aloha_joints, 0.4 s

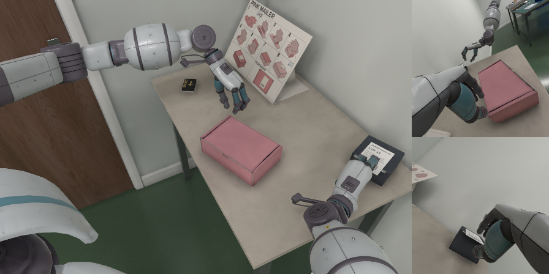R joints 74 58 -93 94 -47 -50 128, 822 -353 94, 77 -2 -64, 64 -2 77, 32, tips 21 32 153, 30 84 154, 6 85 154. L joints 79 36 -66 74 104 -66 -63, 778 110 131, 0 -10 -100, -3 99 -10, 24, tips 21 -36 154, 30 -80 155, 6 -80 154. Torso joints 515. Base. Camera 150 -449 864, 46 52 -72, 69 -72 -7
[1.385, 0.624, -1.158, 1.293, 1.807, -1.153, -1.097, 0.20, 0.021, -0.036, 0.154, 0.030, -0.080, 0.155, 0.006, -0.080, 0.154, 1.286, 1.007, -1.630, 1.636, -0.821, -0.880, 2.237, 0.27, 0.021, 0.032, 0.153, 0.030, 0.084, 0.154, 0.006, 0.085, 0.154, 0.515, 0.000, 0.000, 0.000]

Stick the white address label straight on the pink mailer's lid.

[1.385, 0.622, -1.158, 1.288, 1.809, -1.154, -1.101, 0.21, 0.021, -0.035, 0.154, 0.030, -0.080, 0.155, 0.006, -0.081, 0.154, 1.286, 1.001, -1.628, 1.631, -0.816, -0.884, 2.231, 0.27, 0.022, 0.032, 0.153, 0.030, 0.084, 0.154, 0.005, 0.084, 0.154, 0.515, 0.000, 0.000, 0.000]
